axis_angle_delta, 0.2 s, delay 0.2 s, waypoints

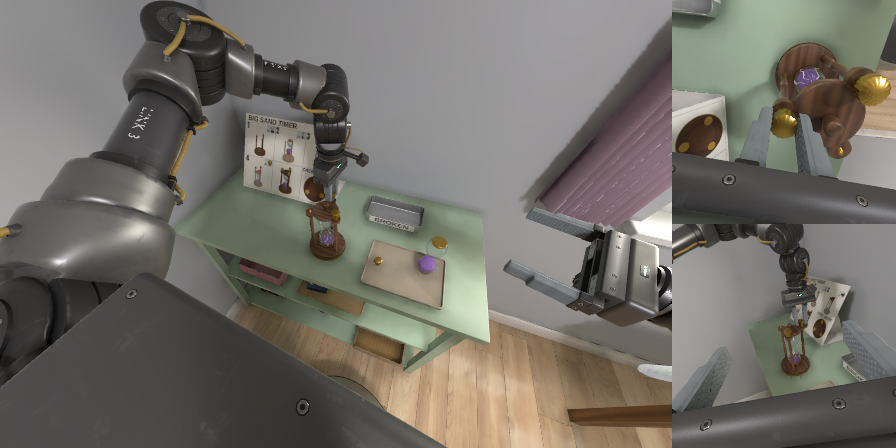R 427 -134 1184, 25 97 -7, 97 -24 8, 110. L 574 270 1004, 0 0 -100, -100 3 0, 24. Camera 121 34 1451, 59 29 -75, 44 -90 0

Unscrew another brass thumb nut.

right position: 0.0 0.0 0.0
left position: 0.0 0.0 0.1; rotation: 0.00 0.00 1.00 53.6; gripper: 0.0
